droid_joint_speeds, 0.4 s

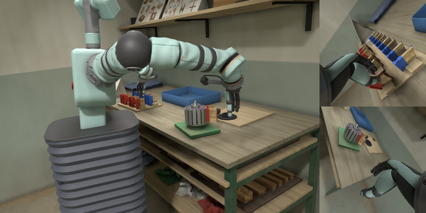R joints 40 103 -45 101 143 -55 -31, 439 -419 1024, 0 1 -100, 71 70 0, 52, tips 13 7 105, 17 72 105, 4 72 105. L joints 24 92 -37 122 109 -131 -164, 318 483 927, 0 0 -100, 31 -95 0, 16, tips 13 -25 105, 18 -53 105, 4 -54 105. Torso joints 275. Base. Camera -17 -1131 1286, 26 93 -27, 95 -29 -8

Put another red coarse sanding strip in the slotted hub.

[0.00, 0.00, 0.00, 0.00, 0.00, 0.00, 0.00, 0.35, 0.000, 0.000, 0.000, 0.000, 0.000, 0.000, 0.000, 0.000, 0.000, -0.03, -0.09, -0.03, -0.04, -0.11, 0.02, 0.00, 0.81, 0.000, 0.000, 0.000, 0.000, 0.000, 0.000, 0.000, 0.000, 0.000, 0.000, 0.000, 0.000, 0.000]
